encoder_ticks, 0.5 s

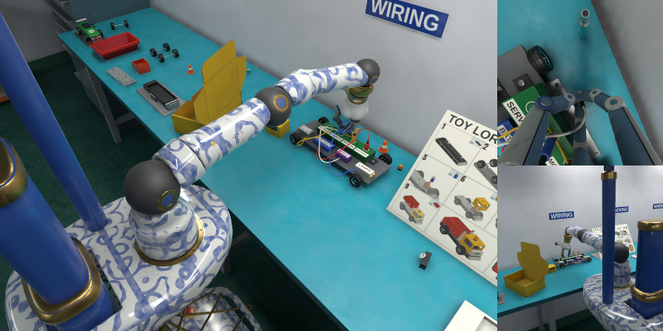R joints -8 80 -41 25 55 77 46, 751 52 33, 12 22 -97, 55 -82 -12, 5, tips 0 -8 146, 9 5 147, -12 7 147. Torso joints 506. Base. Camera -70 -530 790, 42 59 -69, 79 -61 -5
1962,2958,1583,2327,2670,2919,2569,5,0,-8,146,9,5,147,-12,7,147,506,0,0,2048

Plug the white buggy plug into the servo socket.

1960,2946,1583,2335,2667,2925,2568,43,0,24,122,-30,-17,108,27,-16,110,506,0,0,2048
